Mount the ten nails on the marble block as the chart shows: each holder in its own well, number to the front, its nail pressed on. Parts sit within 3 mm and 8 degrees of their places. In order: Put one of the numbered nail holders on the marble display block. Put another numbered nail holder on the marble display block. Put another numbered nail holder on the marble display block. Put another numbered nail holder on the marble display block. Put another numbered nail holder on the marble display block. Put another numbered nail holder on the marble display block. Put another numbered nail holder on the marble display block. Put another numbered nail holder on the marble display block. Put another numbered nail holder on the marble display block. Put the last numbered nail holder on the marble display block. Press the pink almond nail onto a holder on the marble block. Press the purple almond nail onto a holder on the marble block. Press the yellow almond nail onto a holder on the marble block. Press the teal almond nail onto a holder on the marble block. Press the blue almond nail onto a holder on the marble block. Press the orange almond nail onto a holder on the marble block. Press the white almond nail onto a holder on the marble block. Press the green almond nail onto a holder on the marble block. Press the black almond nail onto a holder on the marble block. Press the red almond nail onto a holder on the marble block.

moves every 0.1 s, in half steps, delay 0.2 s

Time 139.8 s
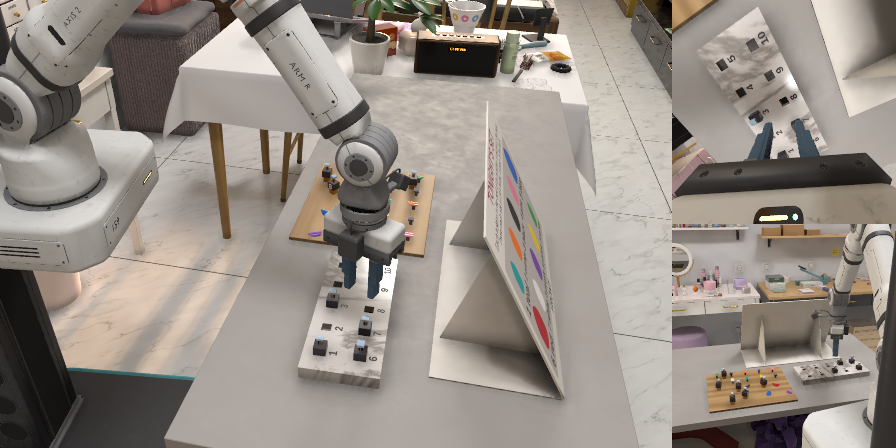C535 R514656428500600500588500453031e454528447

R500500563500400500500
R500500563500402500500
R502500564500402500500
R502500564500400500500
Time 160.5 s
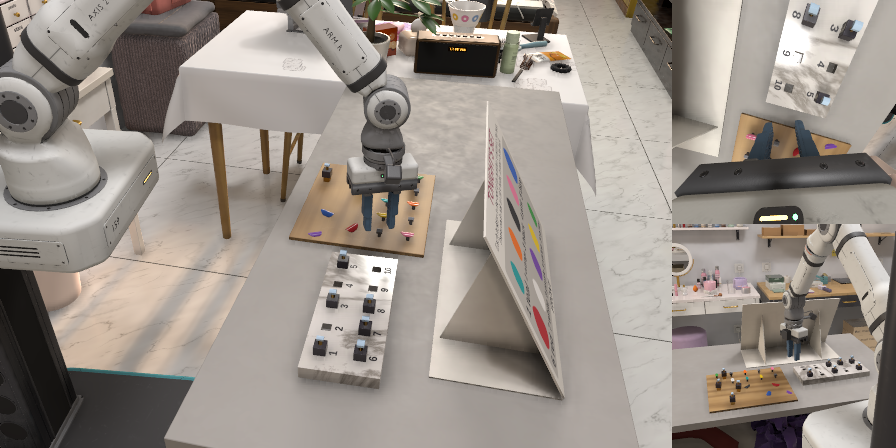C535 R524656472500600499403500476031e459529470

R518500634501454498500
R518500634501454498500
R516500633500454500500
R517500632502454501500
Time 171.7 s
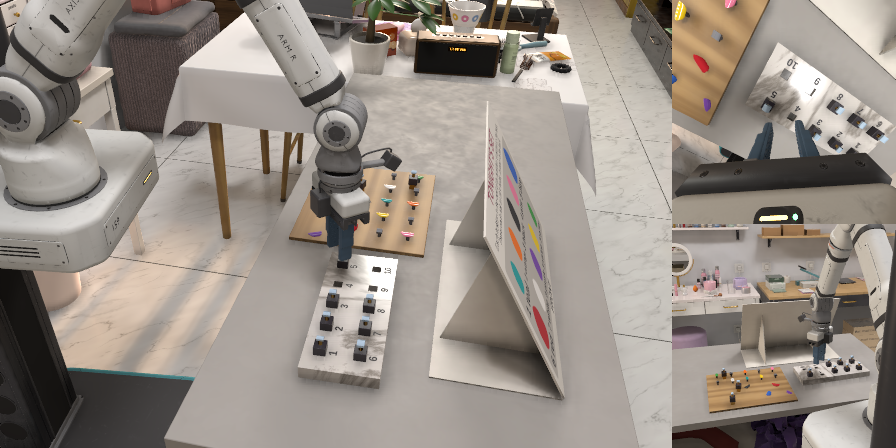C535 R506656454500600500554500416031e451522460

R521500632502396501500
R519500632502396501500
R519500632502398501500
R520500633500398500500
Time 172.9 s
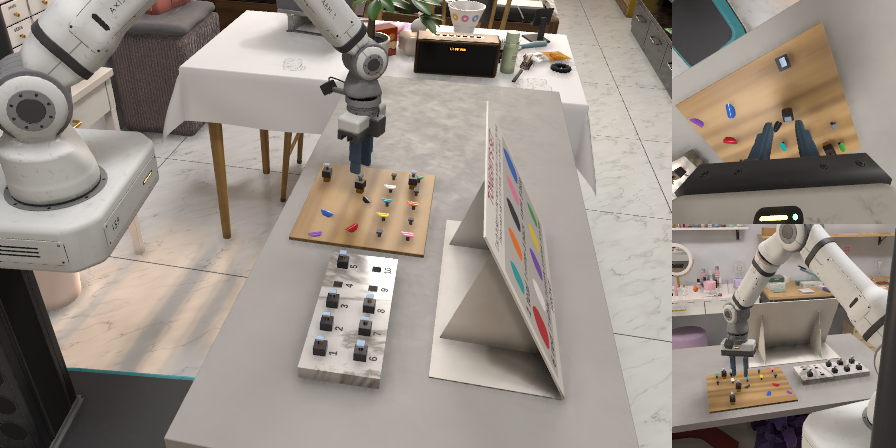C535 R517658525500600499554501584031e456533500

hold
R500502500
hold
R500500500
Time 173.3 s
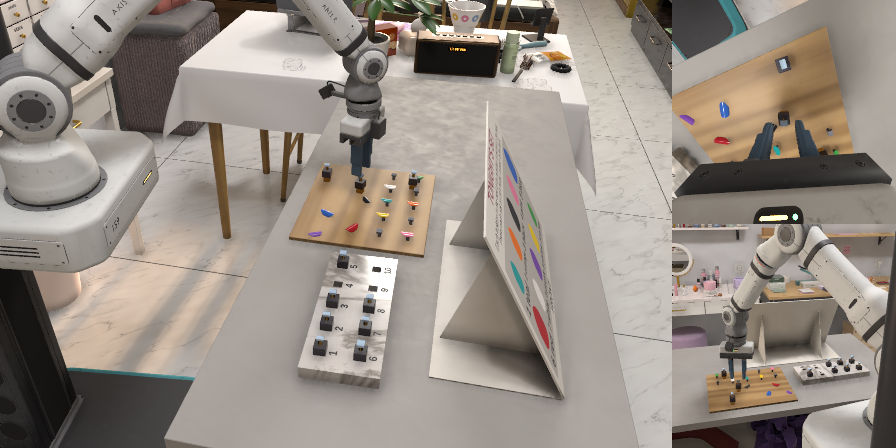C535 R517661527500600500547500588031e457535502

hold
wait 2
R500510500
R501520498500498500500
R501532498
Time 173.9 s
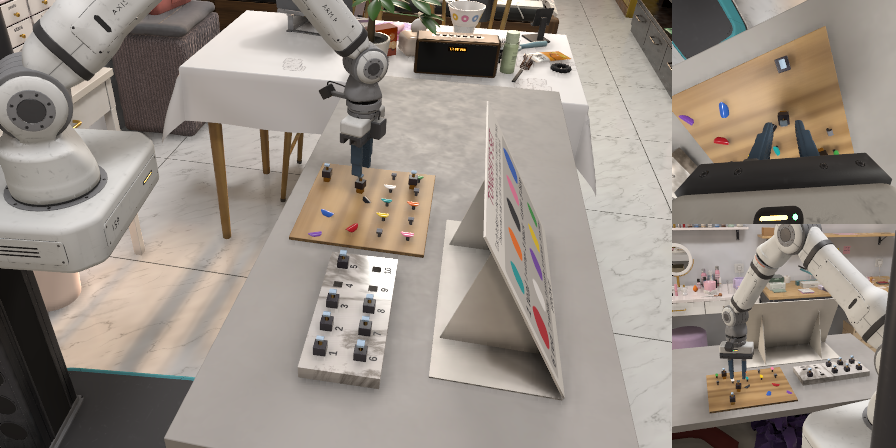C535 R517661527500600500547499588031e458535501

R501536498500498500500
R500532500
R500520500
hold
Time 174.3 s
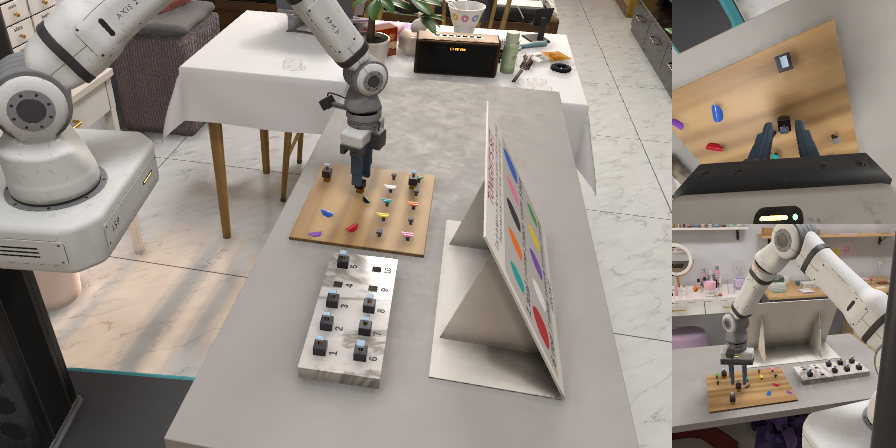C535 R517667526500600500546500589031e460538502

hold
R500500500500500500483
hold
hold
hold
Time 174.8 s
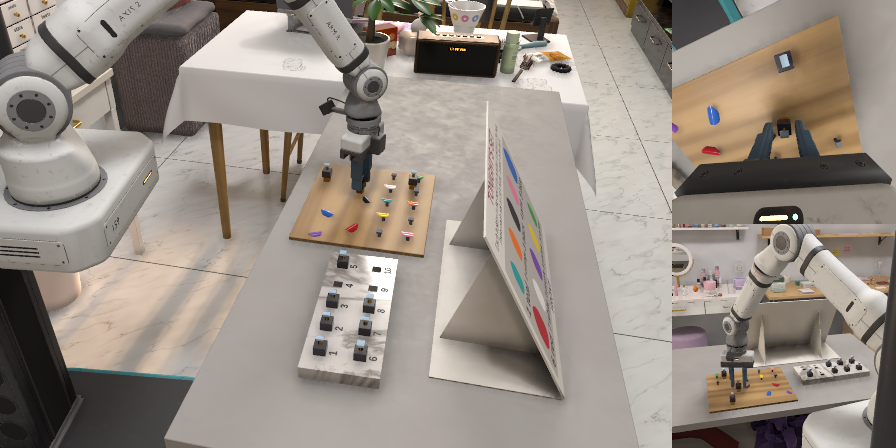C535 R517669526500600500546500589031e461540503

hold
hold
hold
R500498500500500500495
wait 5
R499490502
R499476497
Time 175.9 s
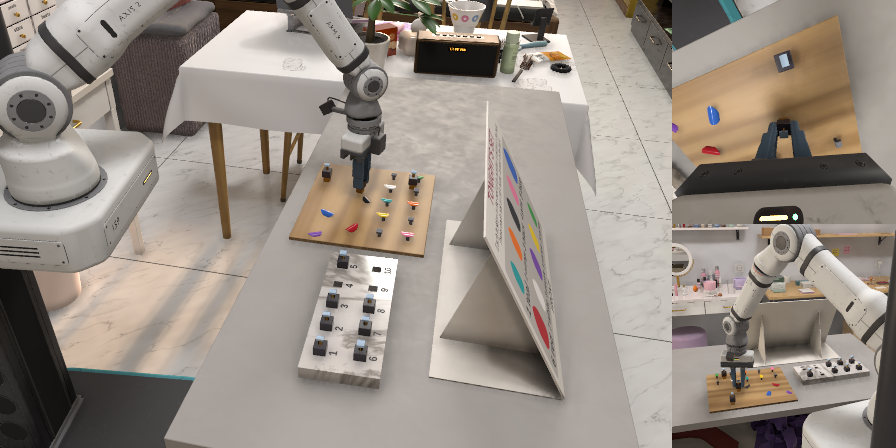C535 R518669526500600500546500589018e461540503

R496444482500504500500
R493422461500510500500
R487426419500526500500
R482450384499544502500
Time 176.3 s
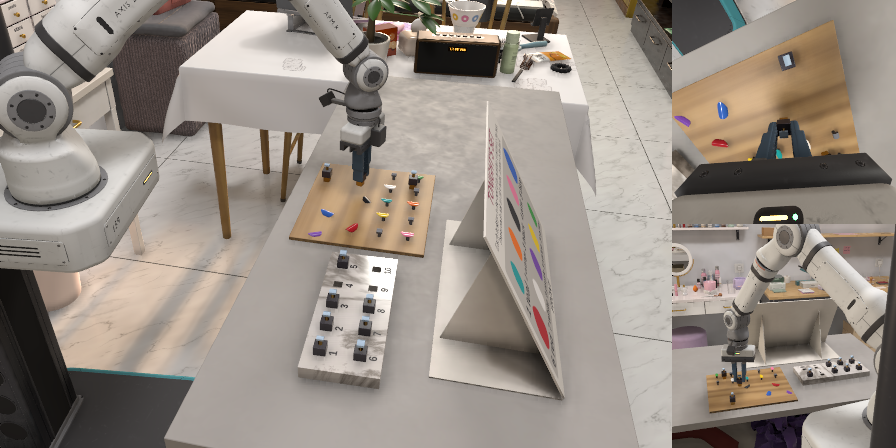C535 R517662524500600500547500588018e459536501

R481476360499556502500
R479492355499560502500
R478500357498562499500
R478500357498562499500
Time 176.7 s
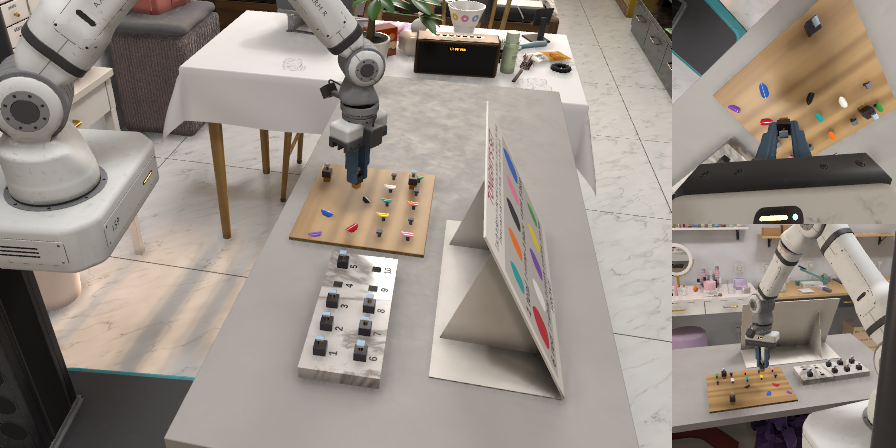C535 R514653500500600501573500569018e453525488

R479500355498562499500
R479502355499562502500
R480510362499564502500
R480522374500562500500
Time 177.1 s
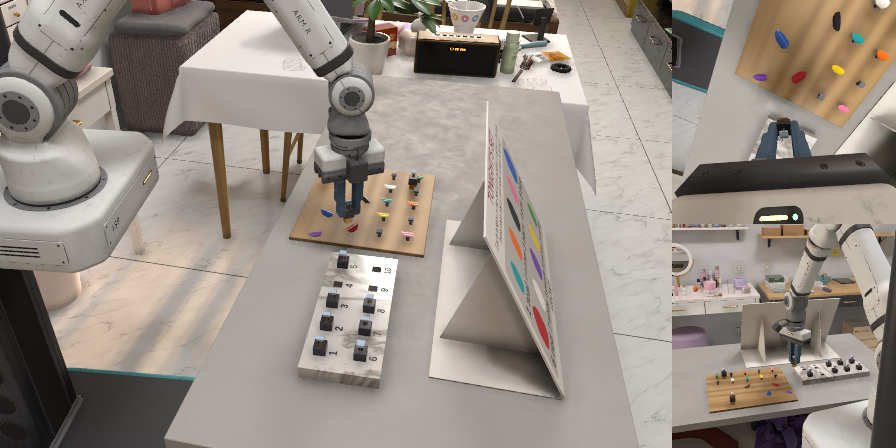C535 R509653471500600500595500531018e451521473

R487536406498552499500
R492544440498540499500
R497536474497524501500
R500522491
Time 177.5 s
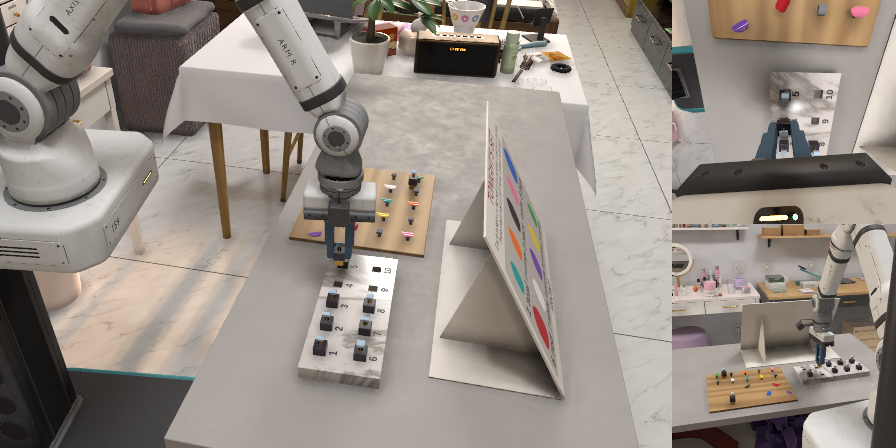C535 R506658448500600501600500491018e451523459

R500510500500502500500
hold
hold
hold
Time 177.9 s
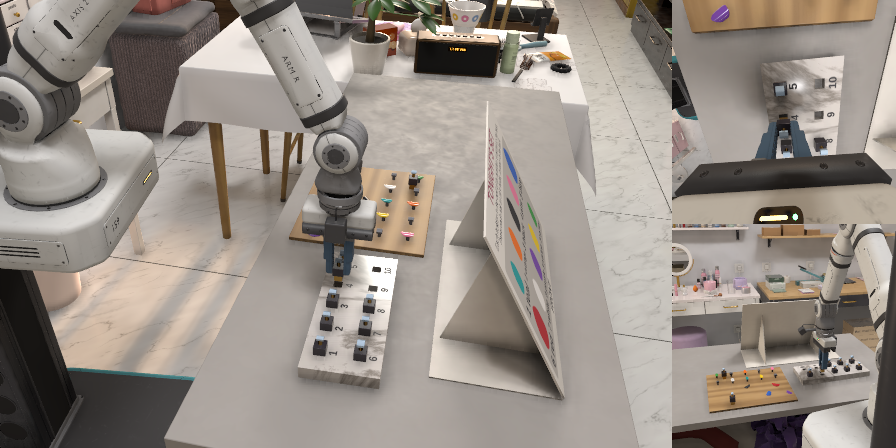C535 R506662446500600500599500483018e455526457

R500506500
R500512500
R500518500500498500500
R500520500
R499520502
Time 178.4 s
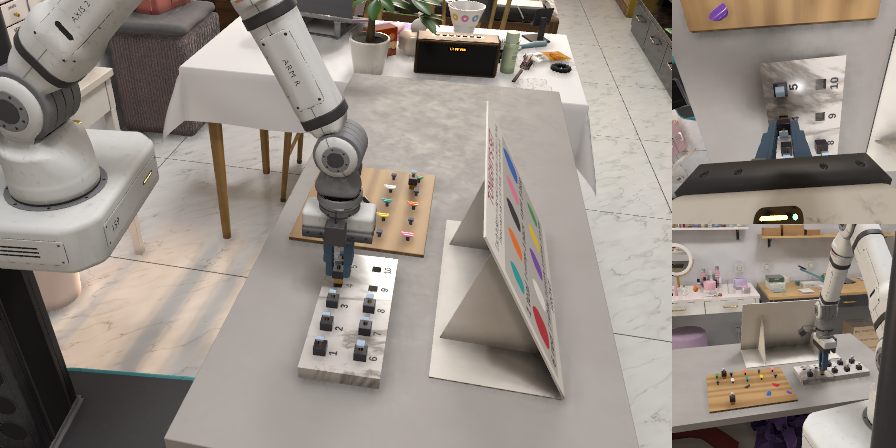C535 R506664446500600500599500483018e455527456

R500516500
R500510500
hold
hold
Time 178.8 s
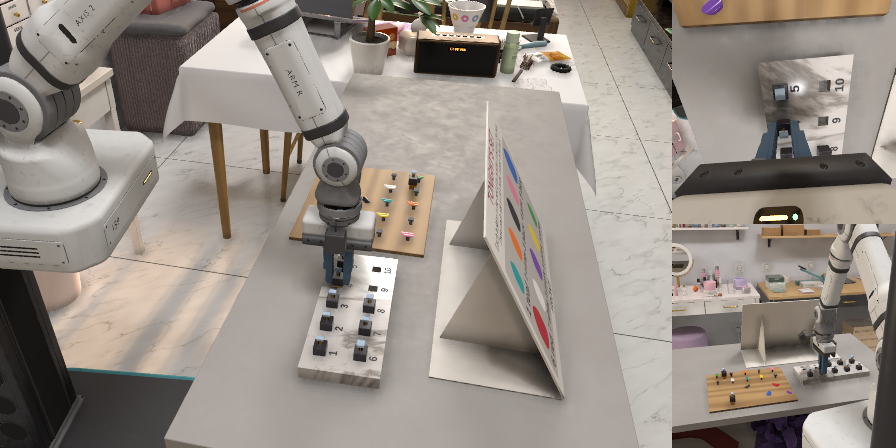C535 R506668446500600500599500484018e458529456

hold
R500500500500500500513
hold
hold
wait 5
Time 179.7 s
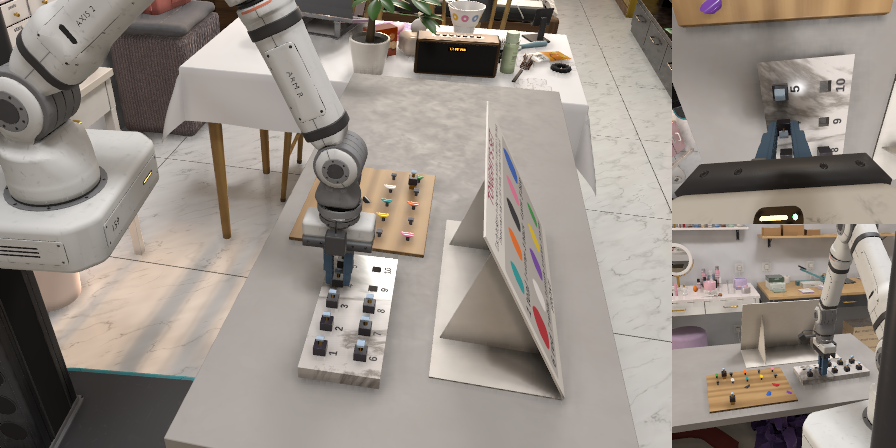C535 R506668446500600500599500484019e458530456

hold
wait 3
R500490500
R498478504
R496456525
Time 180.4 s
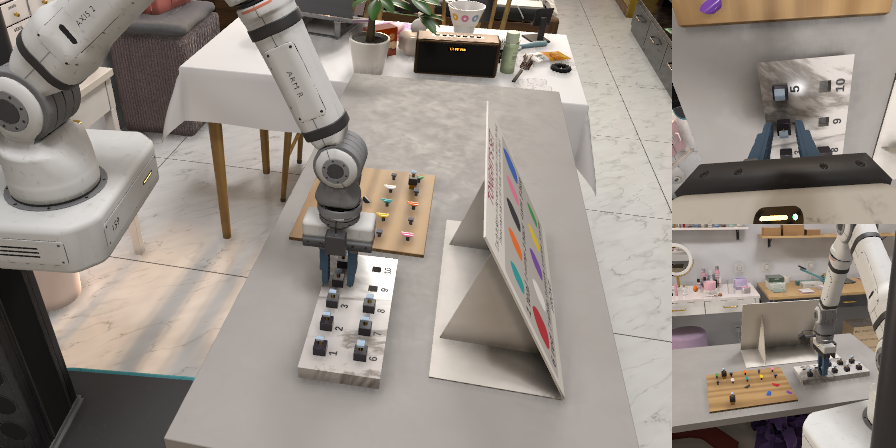C535 R506668446500600500599500484031e458530456

R495440554500502500500
R495446587
R493466613500504500500
R492486628
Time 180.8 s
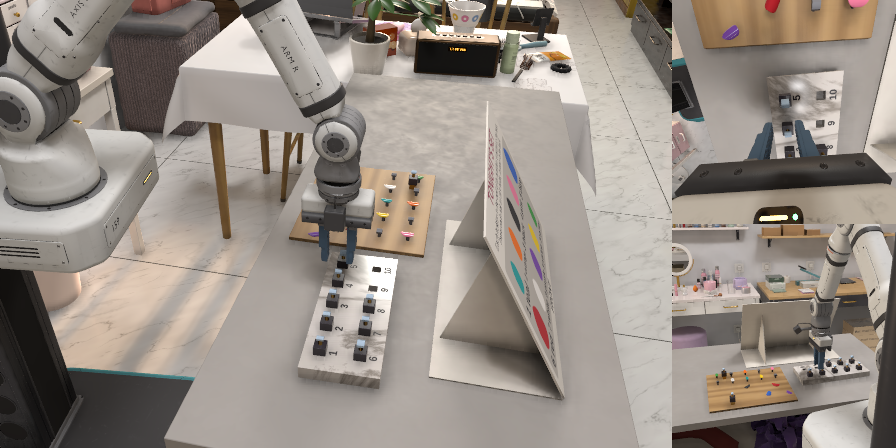C535 R505659453500600500599500483031e453524460

R492494632500504500500
R490500631502504501500
R490500631502504501500
R491500630502504501500
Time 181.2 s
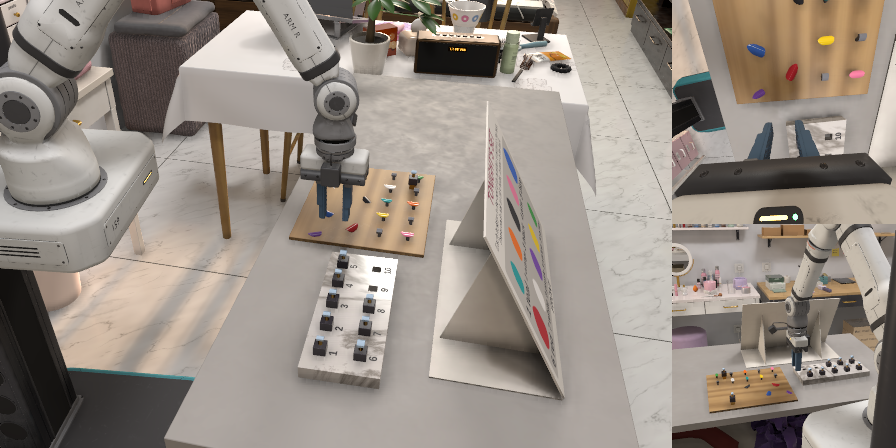C535 R503656479500600499598500481031e450521474

R490500631501504498500
R492500632501504498500
R493500631502504501500
R491504625502504501500
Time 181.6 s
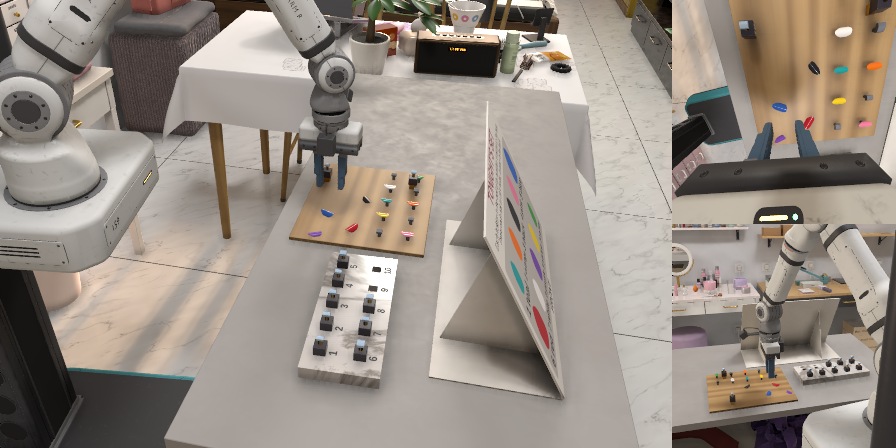C535 R501656506500600499598499478031e449521488

R491508616502504501500
R493514595502504501500
R497518568
R499518538501502498500
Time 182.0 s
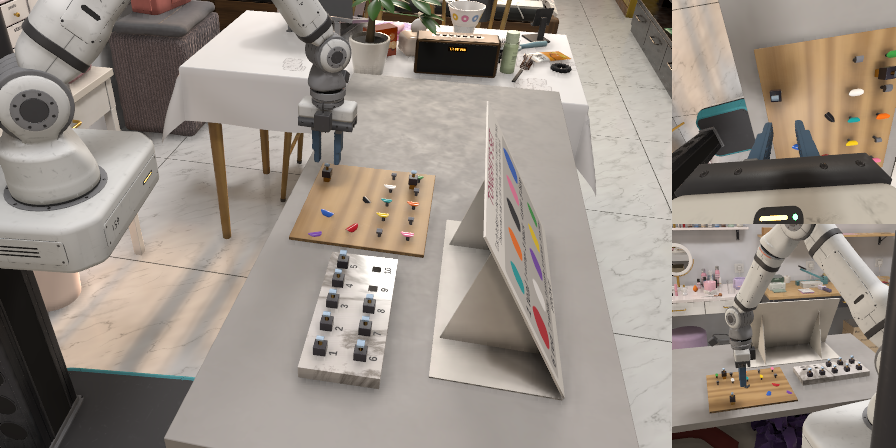C535 R500657531500600500597500475031e447525502

R499514515
R499508502
hold
R501502498
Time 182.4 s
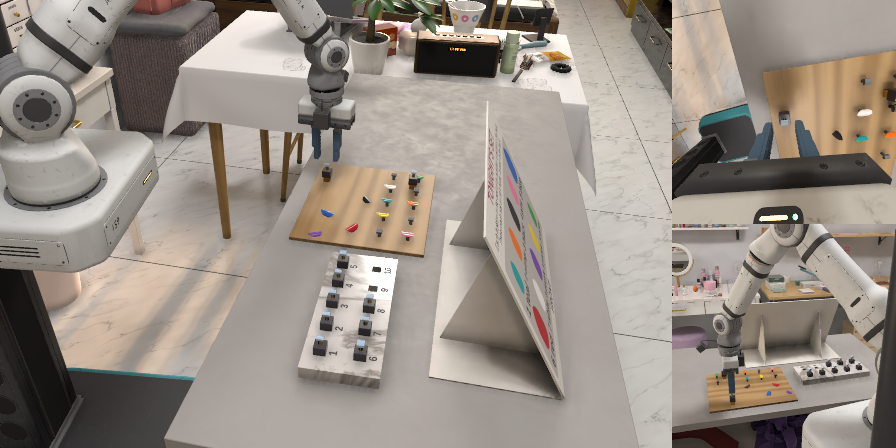C535 R499660538500600500597499474031e448529508

hold
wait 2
R500508500
R500520500
R500534500
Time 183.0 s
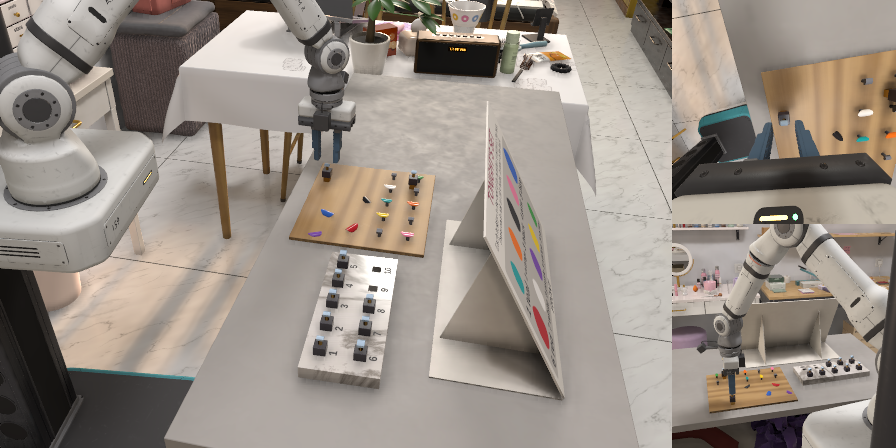C535 R499661538501600500597499474031e449529508

R500538500
R500530500
R498520499
R500508500
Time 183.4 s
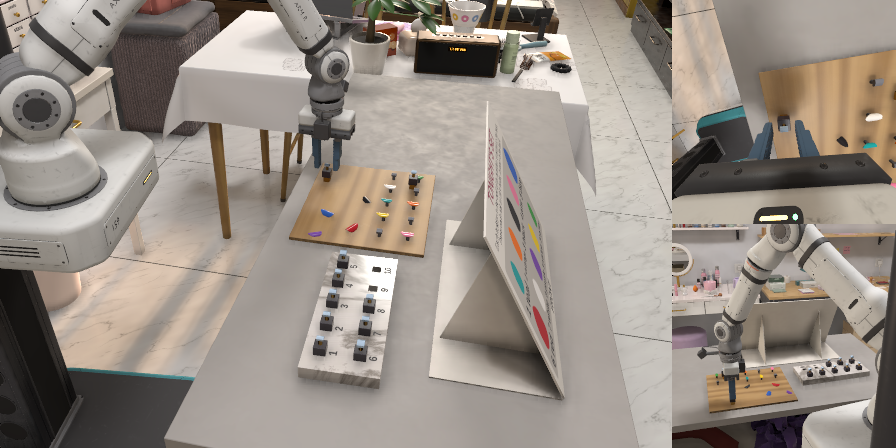C535 R499666538500600500597500474031e451533510

hold
R500500500
R500500500500500500483
hold
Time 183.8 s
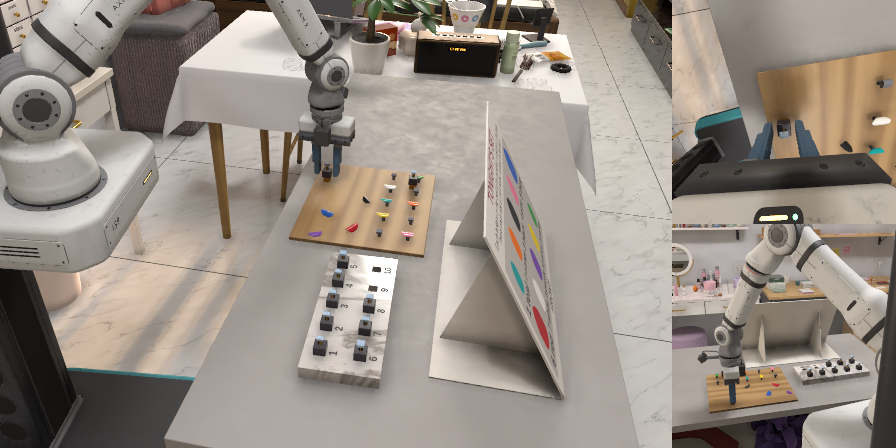C535 R499669538501600500597499474031e452534511

hold
hold
hold
hold
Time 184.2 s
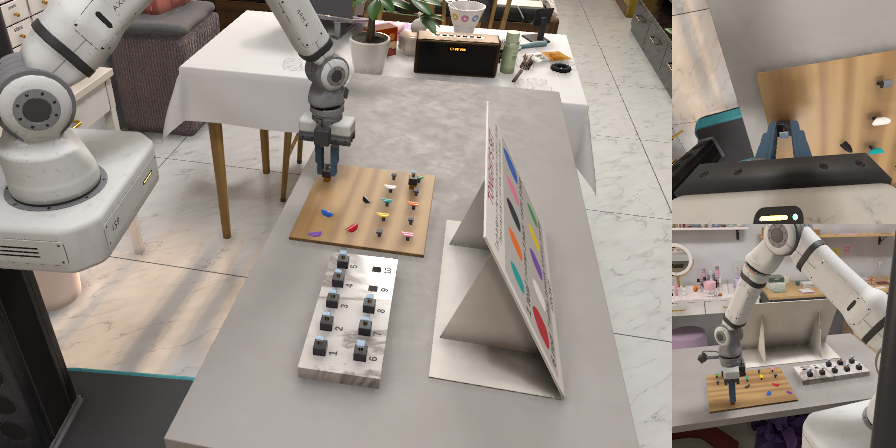C535 R499669538501600500597499474018e453534511

R498500499500500500495
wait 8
R500490500
R501478498
R504448488
R508426470
R517426435500498500500
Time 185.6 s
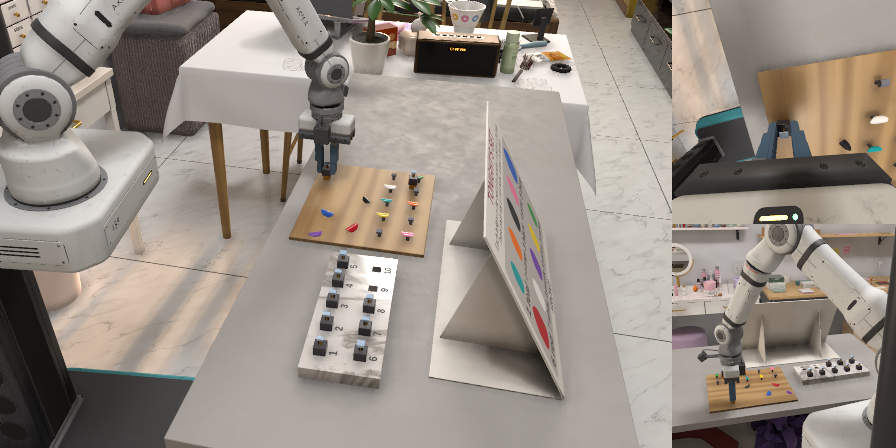C535 R499668538500600500597500474018e452533510

R527446402
R535472381499496502500
R535488377499496502500
R536498375500496500500
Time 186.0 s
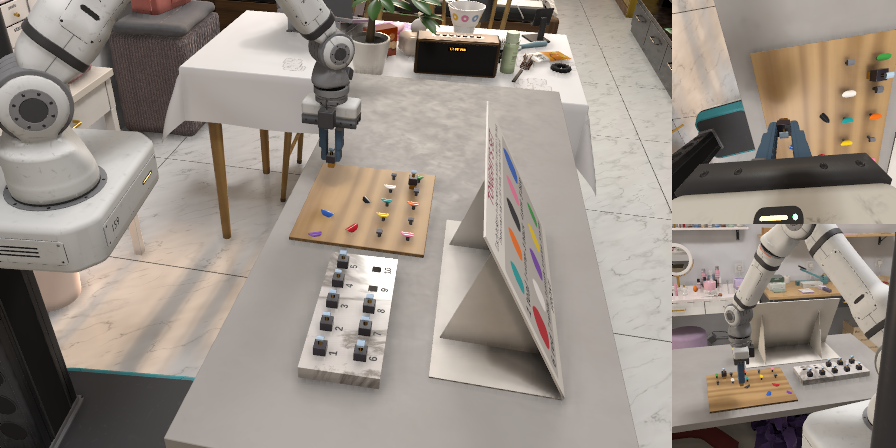C535 R502655529501600500597499475018e448524500

R536500375498496499500
R534500374498496499500
R534500374498496499500
R536502375500496500500
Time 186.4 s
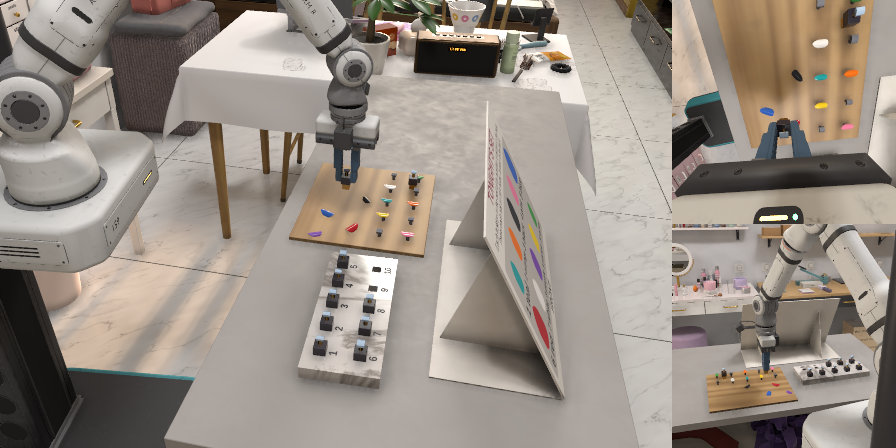C535 R510653500500600501597500478018e451523486

R536504375500496500500
R533512380498496499500
R530522392498496499500
R523536422498496499500
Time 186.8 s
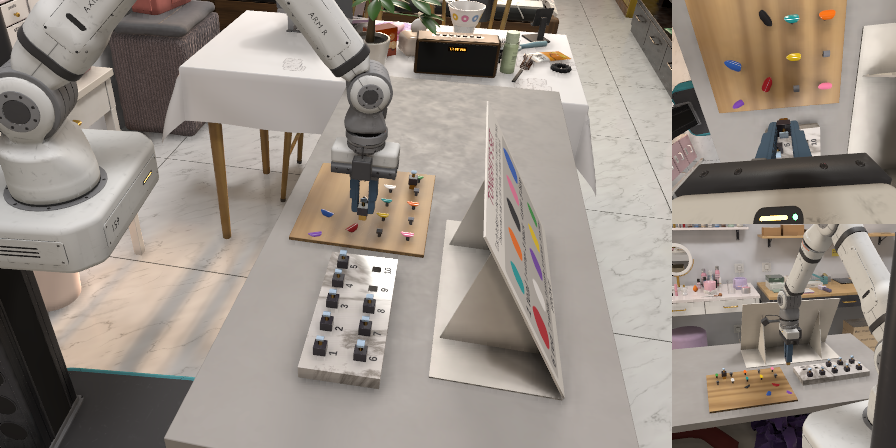C535 R517653474500600501598500480018e455525473

R514544454
R505534480498498499500
R501518494
R500508500
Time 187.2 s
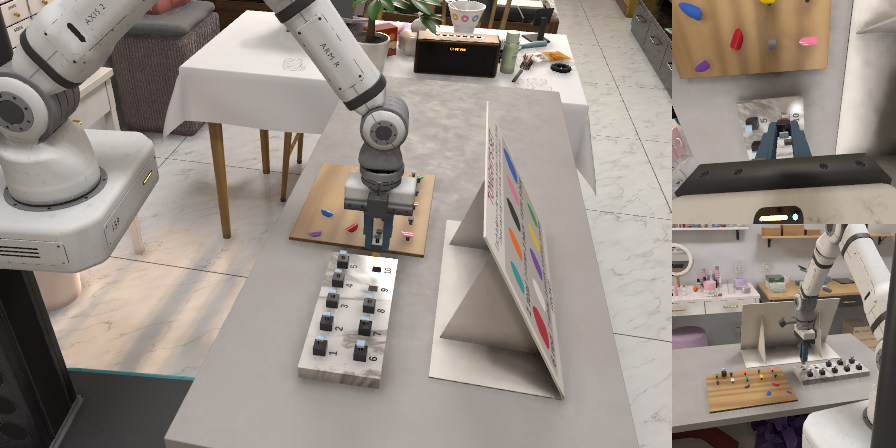C535 R522660457500600501599500483018e460531463

hold
hold
R500500500
hold
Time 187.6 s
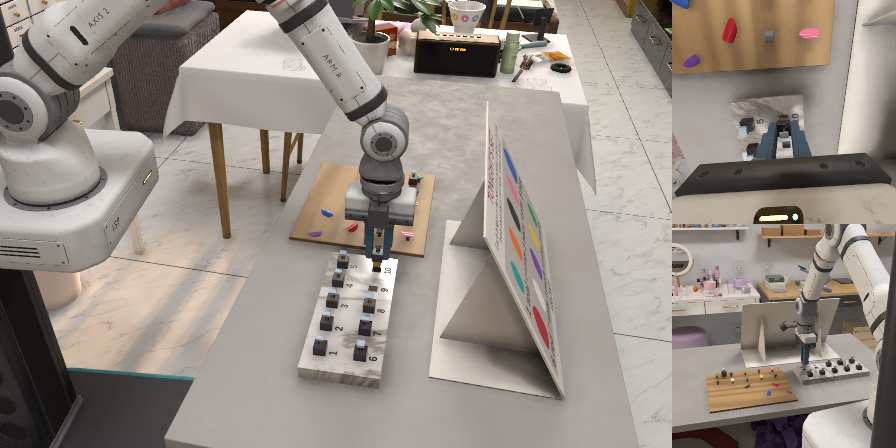C535 R522663456500600500599500483018e462533463

hold
R500504500
R498508499
R498516499
R498520499
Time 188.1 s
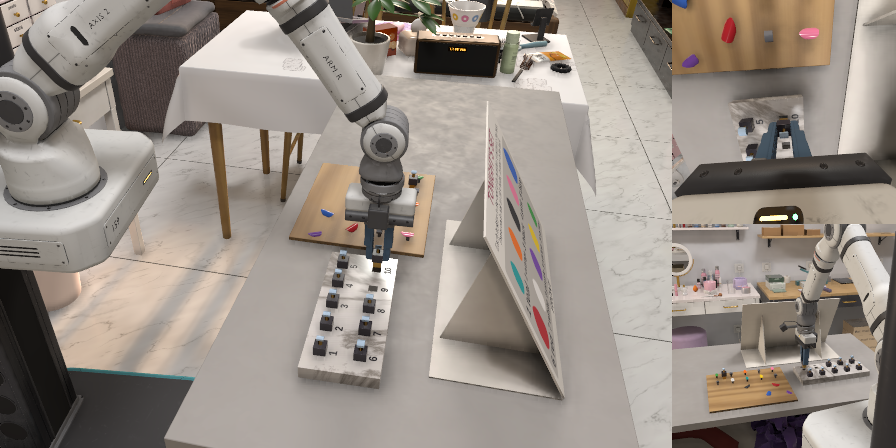C535 R523663456500600500599500483018e462533463

R499520502
R499516502
R500510500
hold
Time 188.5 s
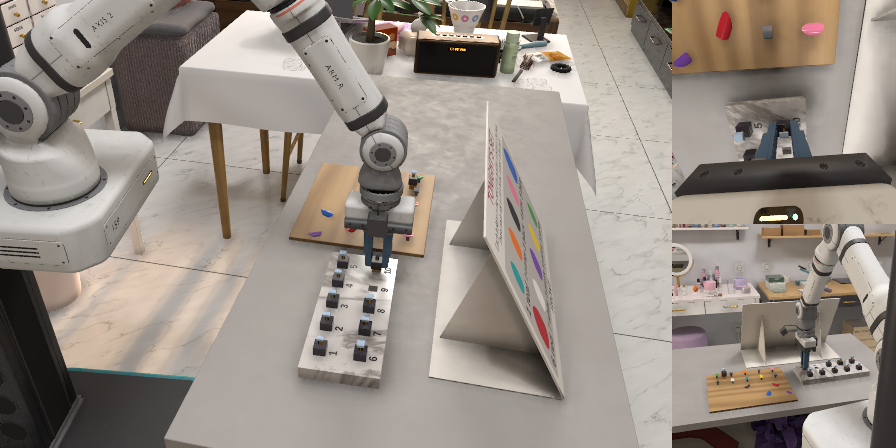C535 R522667456500600500599500483018e464535463

hold
hold
R500498500500500500513
hold
hold
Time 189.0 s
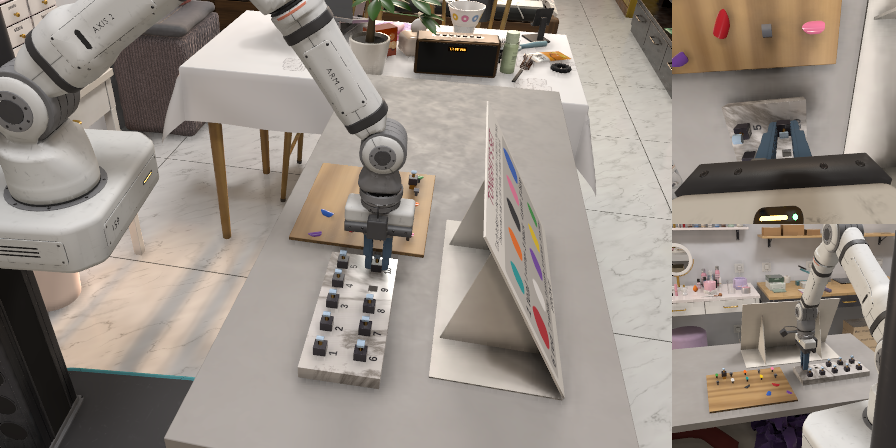C535 R522668456500600500599500483018e464536463

hold
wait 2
R499496502
R499490502
R500474504500494500500
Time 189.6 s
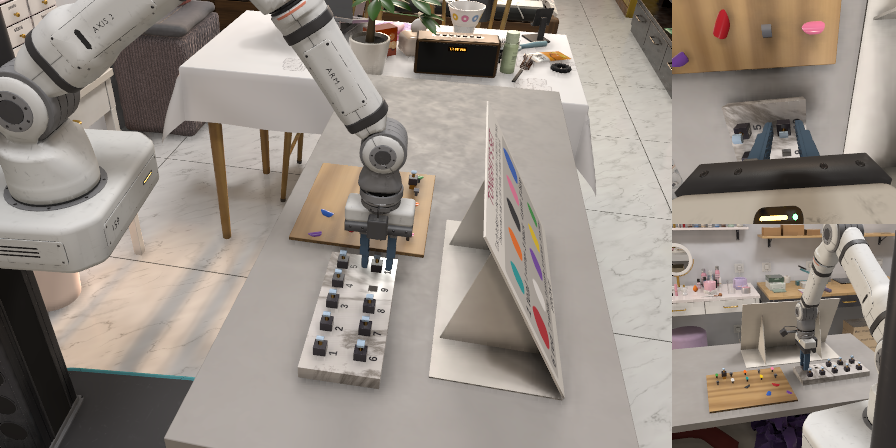C535 R522668456500600500599500483031e464536463

R504460509500484500500
R510456525500456500500
R516460539499428502500
R520470550499408502500
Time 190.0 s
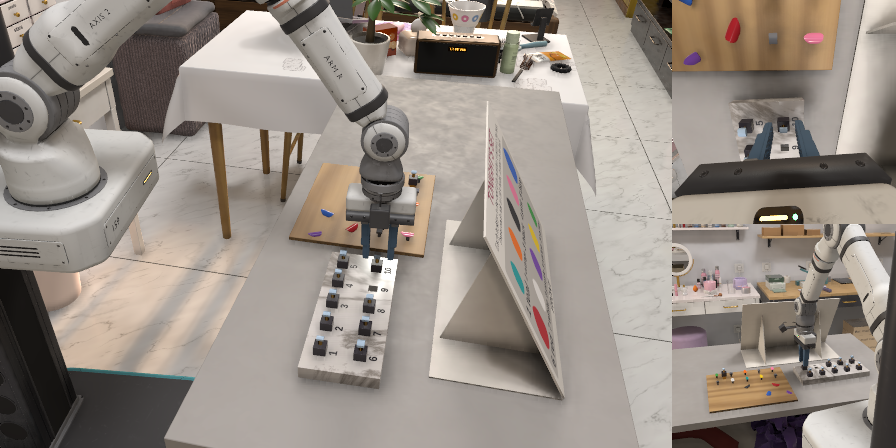C535 R523662458500600500600500491031e462533463

R521480555500400500500
R522488558500396500500
R522492558500396500500
R522496558500396500500
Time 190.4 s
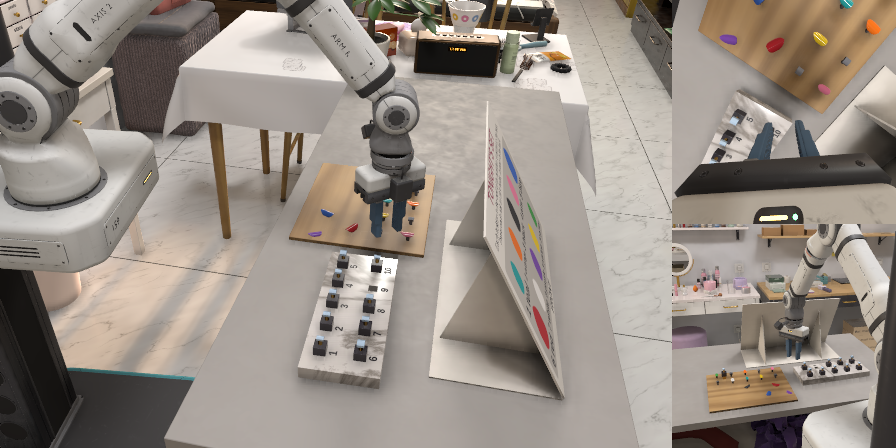C535 R527656468500600500584500554031e461532469

R522498558500396500500
R524500559500396500500
R524500559500396500500
R524500559500396500500
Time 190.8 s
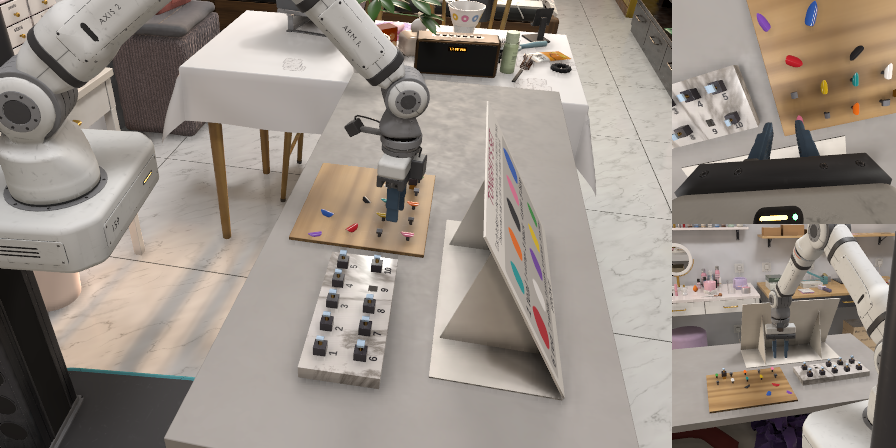C535 R532656480500600500525500597031e463534475

R522498558500396500500
R524500559500396500500
R522500558500396500500
R524500559501396498500
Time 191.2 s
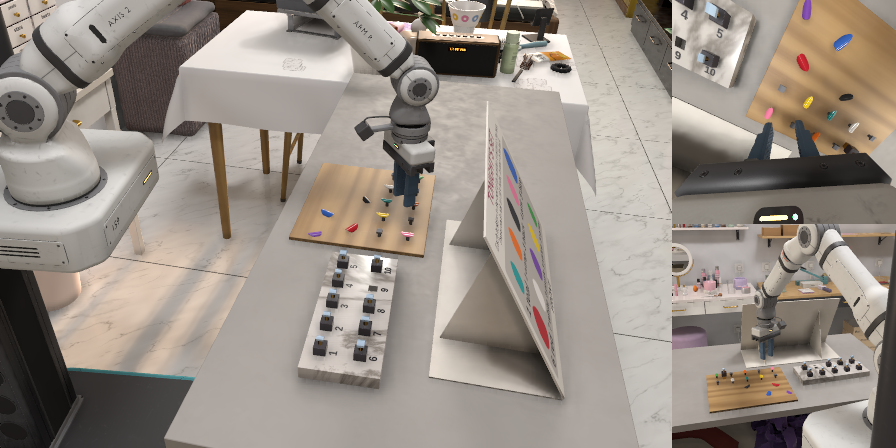C535 R537656492500600500453500588031e465537482

R522500558500396500500
R522500558500396500500
R524500559500396500500
R524498559501396498500
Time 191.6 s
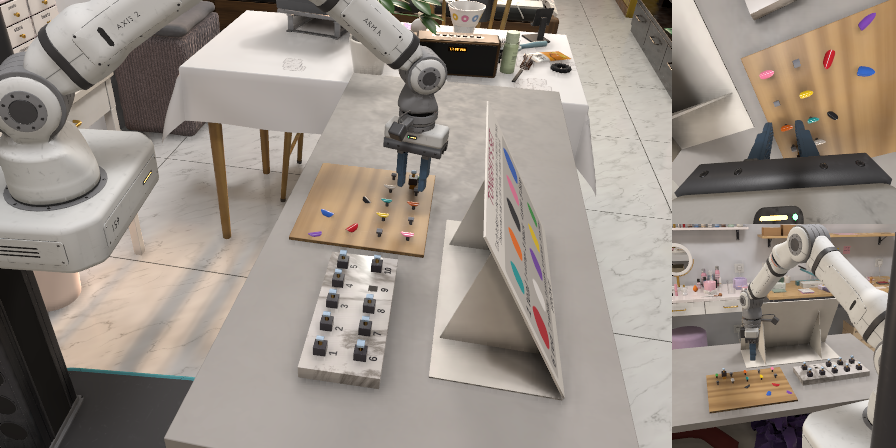C535 R542656504500600500406500533031e467542488

R522500558500396500500
R522502558500396500500
R522506558500396500500
R523508556501396498500
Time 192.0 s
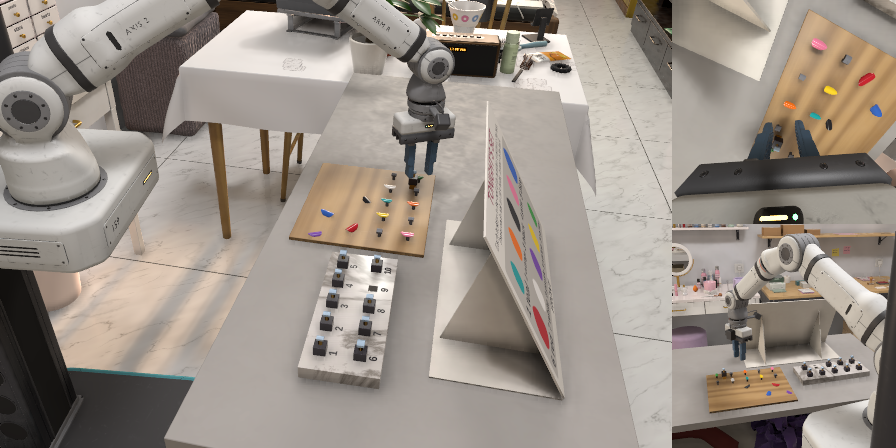C535 R546656515500600500405500470031e469548494

R521510551501398498500
R516514539500412500500
R509516527500432500500
R504514513500460500500
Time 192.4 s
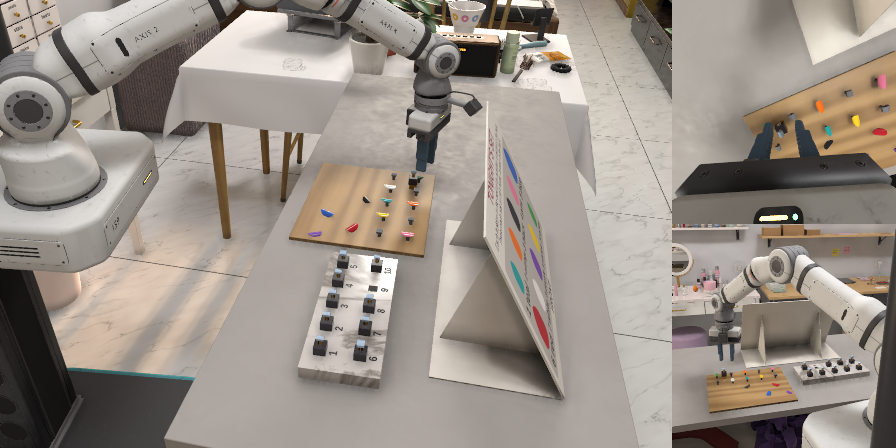C535 R551658528500600500457500410031e472556500

R503508504500484500500
R503504499501496498500
hold
R498500499
